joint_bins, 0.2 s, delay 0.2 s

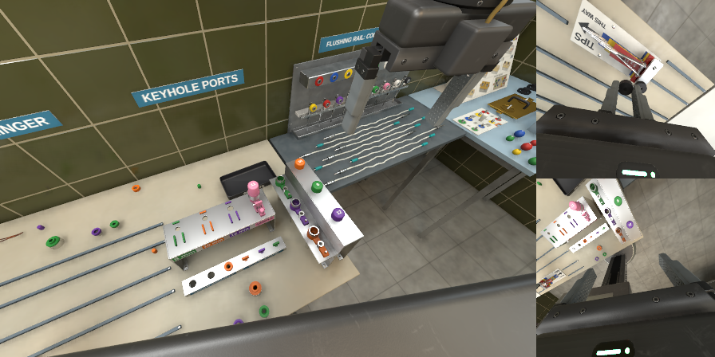R joints 147 34 -91 128 -84 56 -173, 327 -206 523, 0 0 -100, 0 -100 0, 110. L joints 78 123 -107 136 -66 -15 136, 98 549 133, 0 0 -100, -61 79 0, 24. Torso joints 821. Base. Camera 124 -10 690, 61 -9 -79, -14 -99 0

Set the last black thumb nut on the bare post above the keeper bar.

128 128 128 128 128 128 129 255 128 137 124 121 133 131 134 44 128 128 128 128
